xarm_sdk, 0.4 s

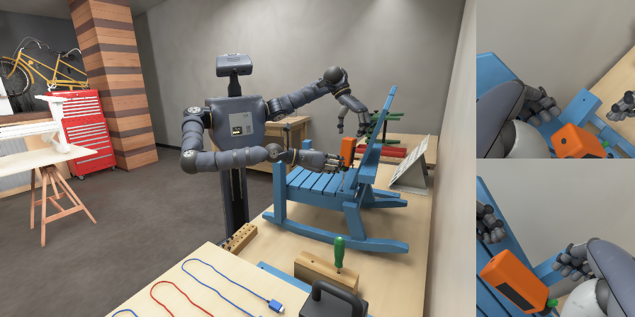R 562 192 380, -20 94 -28, 98 22 2, 65, tips 15 7 124, 21 87 125, 4 87 125, -12 88 122, -28 89 109. L 566 265 470, -4 -6 -100, -95 -30 6, 53, tips 15 -13 125, 21 -81 125, 4 -81 126, -12 -81 122, -27 -84 109. Base. Camera 1236 -391 664, -91 29 -30, 33 94 -7
right.set_servo_cartesian([561.6, 191.5, 379.9, 176.5, -73.7, 105.9])
right.set_gripper_position(575)
right.move_thumb(15.1, 6.9, 124.2)
right.move_index(21.1, 86.7, 125.3)
right.move_middle(4.0, 87.0, 125.5)
right.move_ring(-12.2, 87.7, 121.6)
right.move_little(-27.7, 89.2, 109.2)
left.set_servo_cartesian([566.2, 265.4, 470.2, 176.6, -2.8, -72.2])
left.set_gripper_position(469)
left.move_thumb(14.7, -12.8, 124.8)
left.move_index(21.2, -80.6, 125.5)
left.move_middle(4.1, -80.8, 125.7)
left.move_ring(-12.4, -81.0, 121.6)
left.move_little(-27.5, -83.5, 109.1)
base.move(0.0, 0.0, 0.0)

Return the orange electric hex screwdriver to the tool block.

right.set_servo_cartesian([561.7, 191.4, 380.0, 176.5, -73.7, 105.9])
right.set_gripper_position(576)
right.move_thumb(15.0, 7.0, 124.2)
right.move_index(21.4, 86.5, 125.8)
right.move_middle(3.8, 87.5, 124.9)
right.move_ring(-12.2, 87.5, 121.6)
right.move_little(-27.8, 89.2, 109.4)
left.set_servo_cartesian([563.4, 261.4, 447.0, 176.6, -2.9, -68.0])
left.set_gripper_position(468)
left.move_thumb(14.8, -13.4, 124.8)
left.move_index(21.1, -80.7, 125.5)
left.move_middle(4.1, -80.2, 125.7)
left.move_ring(-12.4, -80.6, 121.6)
left.move_little(-27.3, -83.2, 108.8)
